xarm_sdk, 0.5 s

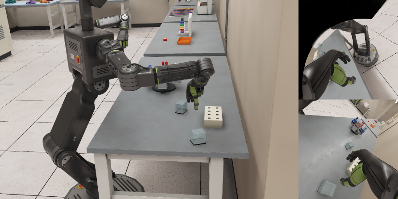R 241 -572 1012, 1 2 -100, 38 92 2, 67, tips 15 6 124, 24 88 126, 6 88 126, -10 40 66, -22 39 59. L 386 359 1045, 0 0 -100, 67 74 0, 55, tips 15 -12 124, 24 -81 125, 6 -82 126, -10 -40 66, -22 -39 59. Base. Camera -639 -1641 1606, 48 79 -38, 84 -54 -5
right.set_servo_cartesian([241.4, -572.3, 1011.5, 178.9, 0.2, 157.6])
right.set_gripper_position(592)
right.move_thumb(14.7, 5.8, 124.2)
right.move_index(23.7, 87.5, 125.7)
right.move_middle(6.1, 87.9, 125.6)
right.move_ring(-10.1, 39.9, 66.0)
right.move_little(-21.7, 39.3, 59.1)
left.set_servo_cartesian([385.8, 358.6, 1045.0, -179.9, 0.2, 137.9])
left.set_gripper_position(486)
left.move_thumb(15.2, -11.7, 124.4)
left.move_index(23.9, -81.4, 125.4)
left.move_middle(5.9, -81.8, 125.7)
left.move_ring(-10.0, -40.1, 66.0)
left.move_little(-21.7, -39.3, 59.3)
base.move(0.0, 0.0, 0.0)

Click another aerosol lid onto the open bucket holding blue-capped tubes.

right.set_servo_cartesian([217.9, -633.0, 944.1, 179.9, -0.1, 159.9])
right.move_thumb(14.8, 6.0, 124.2)
right.move_index(24.2, 87.1, 125.8)
right.move_middle(6.5, 88.1, 125.6)
right.move_ring(-10.2, 39.9, 65.6)
right.move_little(-21.2, 38.5, 58.4)
left.set_servo_cartesian([385.9, 358.3, 1045.2, -179.9, 0.2, 137.8])
left.set_gripper_position(488)
left.move_thumb(14.5, -11.0, 124.4)
left.move_index(23.9, -82.0, 125.4)
left.move_middle(5.9, -82.3, 125.8)
left.move_ring(-10.1, -40.1, 65.9)
left.move_little(-21.5, -39.6, 59.0)
